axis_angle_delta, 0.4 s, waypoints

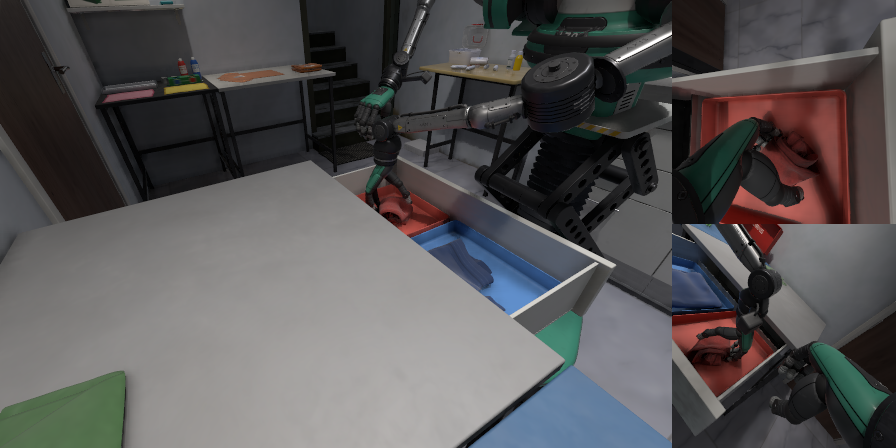R 383 -315 187, 21 10 -97, 86 45 23, 35, tips 15 22 124, 21 72 125, 4 72 125, -13 73 121, -28 75 109. L 407 -142 40, -38 42 -82, -56 61 57, 70, tips 15 -3 124, 21 -87 125, 4 -90 125, -13 -93 122, -27 -92 108. Base. Camera 811 483 487, -28 -77 -57, -93 37 -5

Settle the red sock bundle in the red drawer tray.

right position: 0.2 -0.1 -0.1; rotation: 0.48 0.88 -0.01 0.1; thumb: 0.0 0.0 0.0; index: 0.0 0.0 0.0; ring: 0.0 0.1 0.0; little: 0.0 0.0 0.0
left position: 0.0 0.2 -0.4; rotation: 0.73 0.67 0.14 0.8; gripper: 8.7; thumb: 0.0 0.0 0.0; index: 0.1 -2.2 -0.3; middle: 0.0 -1.1 0.1; ring: 0.0 0.2 0.0; little: 0.0 0.0 0.0
base: 0.0 0.0 0.0
